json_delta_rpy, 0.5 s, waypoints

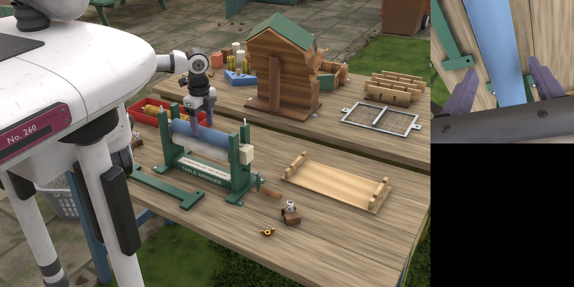R 699 81 977, 1 0 -100, 100 -5 1, 66. Base. Camera -217 -623 1636, 69 49 -53, 55 -83 -6

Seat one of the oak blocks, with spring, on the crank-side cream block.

{"arm": {"position": {"x": -38.9, "y": -106.8, "z": 61.2}, "rotation": {"roll": 6.6, "pitch": 0.2, "yaw": -9.5}, "grip": 0.57}}
